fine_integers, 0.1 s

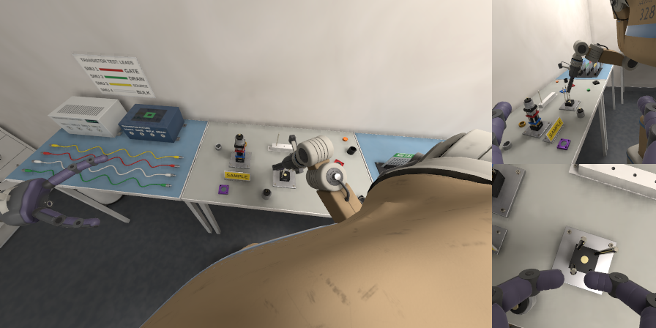R 315 -355 110, 38 -14 -91, -35 -94 0, 18, tips 0 -17 130, 0 17 130. L 376 159 332, -23 -97 -7, -96 23 -12, 126, tips 0 75 146, 0 -74 147. Base. Camera 78 -35 646, 50 -29 -81, -50 -87 0
31480,-35516,10963,29583,-5369,6310,1757,0,-1723,12979,0,1694,13020,37554,15943,33223,10091,-14438,10967,12610,0,7456,14601,0,-7409,14653,0,0,0

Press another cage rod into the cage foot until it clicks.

31577,-35572,11012,29583,-5369,6312,1767,0,-1647,12981,0,1715,13013,37565,15929,33222,10103,-14437,10962,12610,0,7458,14601,0,-7410,14652,-2,1,-1
